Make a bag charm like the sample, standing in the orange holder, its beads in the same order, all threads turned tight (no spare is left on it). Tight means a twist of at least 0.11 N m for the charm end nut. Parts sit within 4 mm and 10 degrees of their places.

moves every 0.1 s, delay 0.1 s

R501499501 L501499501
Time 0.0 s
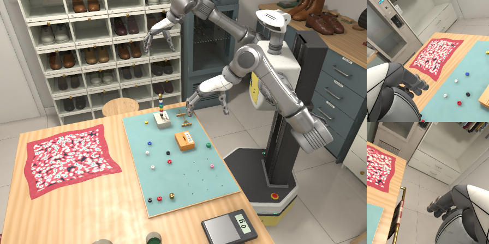C539 R469641562500600500400500503104t509490633i525612635m507613635r489613631e521616641 L519646452500600500600500497104t509510633i525388635m506387635r489387631e604656432

R501497501 L501497501
R502491501e499493498 L501491501e500492500
R502483502e499485499 L502483501e500484500
R502476502e500478498 L502475502e500477500
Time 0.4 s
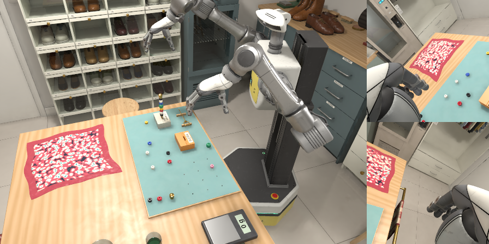C539 R469638562500600500400500503104t509490633i525612635m507613635r489613631e522615640 L518644452500600500600500497104t509510633i525388635m506387635r489387631e604655432

R501472502e501477496 L502471502e498474501
R501472501e501477496 L501472501e498474501
R501476501e500479497 L501476501e500477500
R502478501e499479498 L501477501e500478500
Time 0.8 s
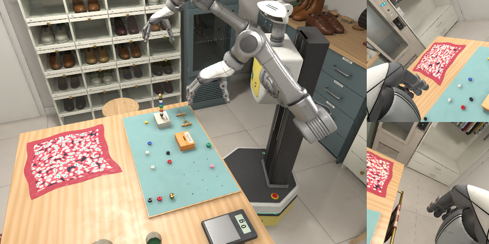C539 R469627562500600500400500503104t509490633i525612635m507613635r489613631e522605640 L519633452500600500600500497104t509510633i525388635m506387635r489387631e603645432

R502478501e499479498 L501477501e500478500
R501477502e499479498 L502477501e500478500
R501477502e499479498 L502477502e500478500
R501478501e499479498 L501478502e500478500
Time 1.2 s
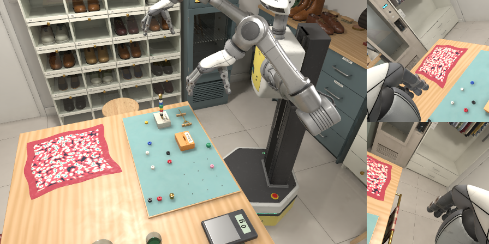C539 R469618562500600500400500503104t509490633i525612635m507613635r489613631e522596640 L519624452500600500600500497104t509510633i525388635m506387635r489387631e603636432

R502483501e498481499 L501482501e502480499
R502490501e498489499 L502490501e502488499
hold
L501499501
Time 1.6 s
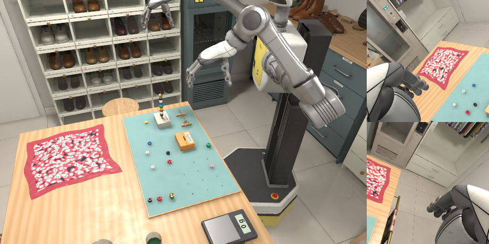C539 R469613562500600500400500503104t509490633i525612635m507613635r489613631e521588641 L519618452500600500600500497104t509510633i525388635m506387635r489387631e604628432

hold
hold
hold
B501501505
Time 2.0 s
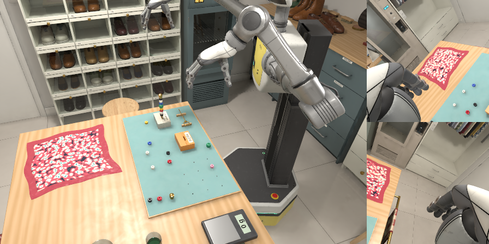C539 R469613562500600500400500503104t509490633i525612635m507613635r489613631e521588641 L518618452500600500600500497104t509510633i525388635m506387635r489387631e604628432

B503505516
B505511532
B507516547
B508520560
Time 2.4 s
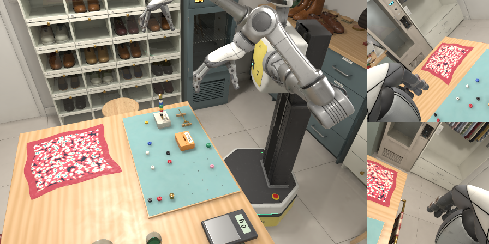C539 R469613551500600500400500497104t509490633i525612635m507613635r489613631e518588634 L525618444500600500600500503104t509510633i525388635m506387635r489387631e610628429

B509523569
B510525573
B510525573
B510523569
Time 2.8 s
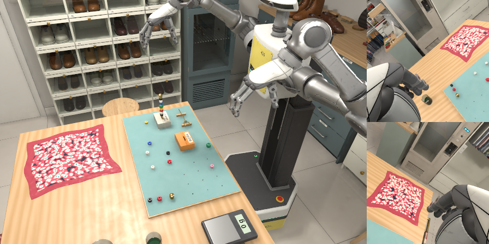C539 R476613510500600500403500477104t509490633i525612635m507613635r489613631e507588604 L552618416500600500597500523104t509510633i525388635m506387635r489387631e636629420

B509520562
B507516550
R500499504 B505512535
B503506519
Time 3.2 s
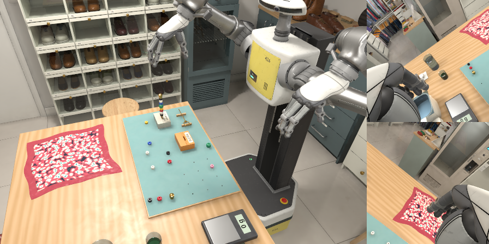C539 R487613479500600501408500461104t509490633i525612635m507613635r489613631e502588575 L577618399500600500592500539104t509510633i525388635m506387635r489387631e661628417

hold
hold
hold
hold
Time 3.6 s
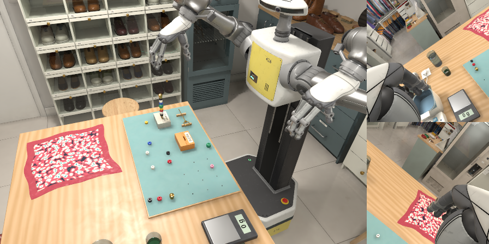C539 R488613477500600500409500460104t509490633i525612635m507613635r489613631e501588570 L580618398500600500591500541104t509510633i525388635m506387635r489387631e666628417

hold
hold
hold
hold
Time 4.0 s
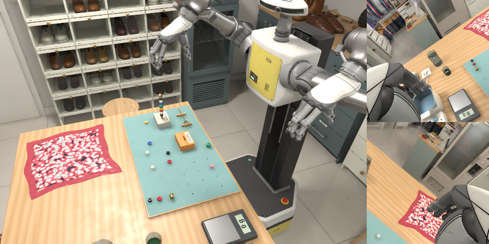C539 R488613475500600500409500459104t509490633i525612635m507613635r489613631e501588569 L581618397500600500591500541104t509510633i525388635m506387635r489387631e666628417

hold
Ri498500500m499491500r500498500 L501499501
Ri496500500m499468493r499474500
Ri493500500m499444471r499442481
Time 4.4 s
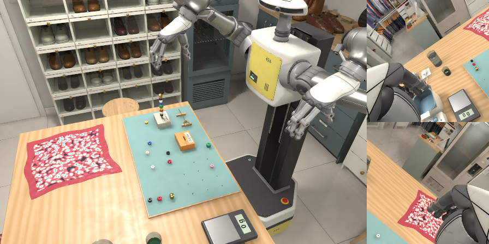C539 R488613476500600500409500459104t509490633i524612635m506607635r489611631e501588569 L580618398500600500591500541104t509510633i525388635m506387635r489387631e666628417

Ri493500499m500448453r500437454
R501499502m502469454r501461446
Rr502487463
hold
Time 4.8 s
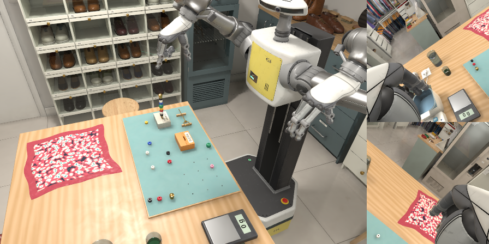C539 R488613476500600500409500459072t509490633i516608635m506548586r488544582e501588569 L580618398500600500591500541104t509510633i525388635m506387635r489387631e666628417

Rr501499493
R501503505499500500500t501504501i500501500m500500499
R502519516495500498500t501507501i500497500
R502536527492501497500t501510501i500494500
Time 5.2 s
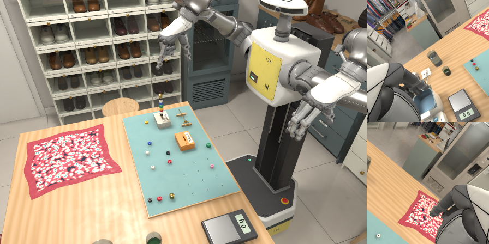C539 R488614476500600499409500460069t509492634i516608636m507547581r490543572e501588570 L581618397500600500591500541104t509510633i525388635m506387635r489387631e666628417

R502544533490501496500t502510500i500491500
R503545533490501495500t502510500i500491500
R504545533490501495500t501509500i500490500
R504544532490501495500t502509500i500490500
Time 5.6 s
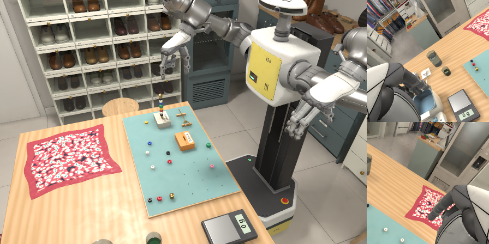C539 R489632488505599485408499461051t511505634i516597636m507547580r490543572e489598587 L580618398500600500591500541104t509510633i525388635m506387635r489387631e666628417

R504544532490501495500t502510500i500490500
R503545532490501496500t502509500i500490500
R503545532490501496500t501509500i500490500
R503545532490501495500t501508500i500490500
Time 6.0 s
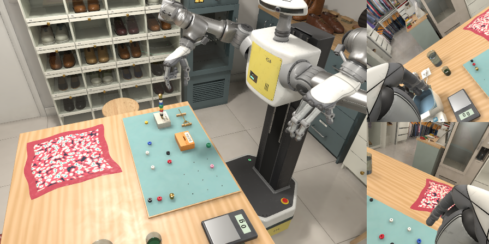C539 R491651500510595470407498463033t513516634i516584636m507547580r490543572e481611605 L580618397500600500591500541104t509510633i525388635m506387635r489387631e666629417

R504545532490501495500t501507500i500489500
R504545532491501496500t501508500i500493500 L501499502
R504545532491501496500t501509500i500493499
R503545532490501496500t500500499
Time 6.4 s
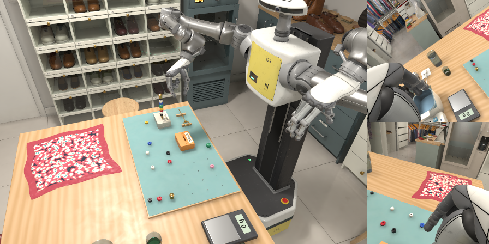C539 R492670513515589457407499464019t514525634i516573636m507547580r490543572e479626624 L580618398500600500591500541104t509510633i525388635m506387635r489387631e666629417

R503545532490501496500t501510497i502484496m500500498r500501498
R503546532490501496500t500501500i500499500m499500500r500501500
R503546531490501496500t500502501i499502501m500500501
R503546531490501496500t500499502m500500501r500500501
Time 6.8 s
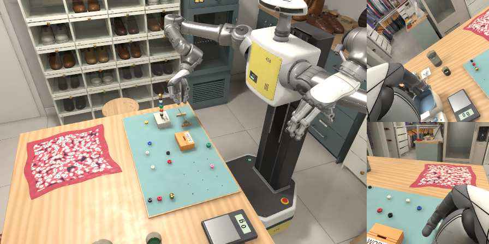C539 R493689525520581444406499466008t515531633i517564634m507547579r490544571e482641643 L580618398500600500591500541104t509510633i525388635m506387635r489387631e666629417

R503545531490501496500t500505499i500495499
R504542529491501496500t502520494i503481493m500500497r500500497
R503525519494501497500t500501500i500502500m500499500r500499500
Ri499508502m500500501
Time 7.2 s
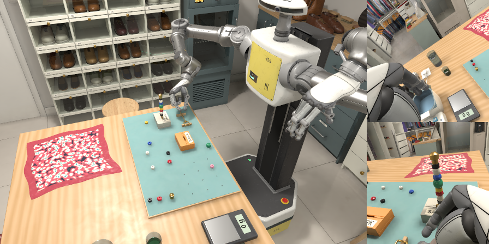C539 R494707536524571434406500467000t517541632i518556632m507547579r490544570e492654661 L580618398500600500591500541104t509510633i525388635m506387635r489387631e666629417

R500500500
hold
R501500500
R502504497500500501500
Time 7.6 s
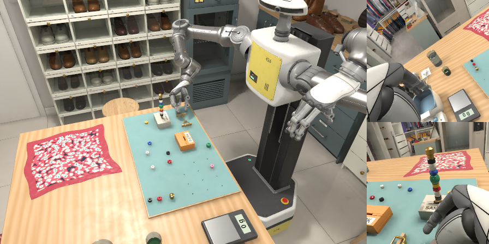C539 R494707536524570433406501467009t516533634i517568635m507547581r490543571e494655663 L580618397500600500591500541104t509510633i525388635m506387635r489387631e666629417

R502508494
R502511492
R503511492e495512489
R503510494e496510490
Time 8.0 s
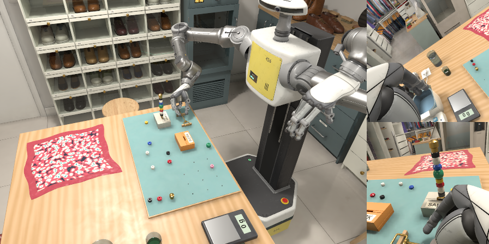C539 R495711533523571433406500467009t516533634i517568635m507547581r490543571e493659660 L580618398500600500591500541104t509510633i525388635m506387635r489387631e666629417

R502508496
R501507499
R501506500
R501504501
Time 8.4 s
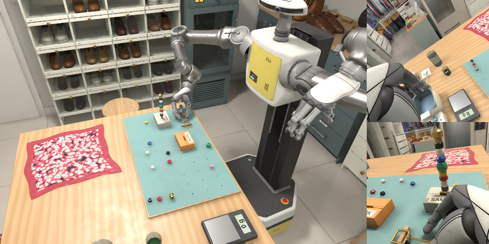C539 R496715532523571433406500467009t516532634i517568635m507547581r490543571e492663658 L580618398500600500591500541104t509510633i525388635m506387635r489387631e666629417

hold
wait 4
R500498502
hold
R501499502
